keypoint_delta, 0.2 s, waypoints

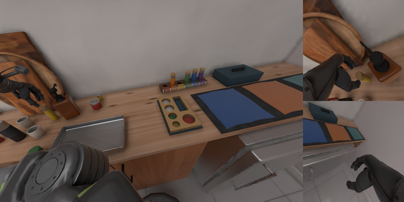R 524 198 -8, 0 100 0, 74 0 67, 42, tips 15 18 124, 23 75 126, 7 75 125, -10 40 66, -22 39 60. L -594 282 381, 0 100 0, 49 0 -87, 43, tips 15 -18 124, 23 -75 125, 7 -76 125, -10 -40 66, -21 -39 60. Base. Head 43 36. Camera 420, -6 65 76, 100 9 0

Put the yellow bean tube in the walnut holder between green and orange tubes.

R500500500t500500500i500500500m500500500r500500500l500500500 L501510499498500504502500496t500501500i500501500m500501500r500500500l500500500 B500500500 E499500
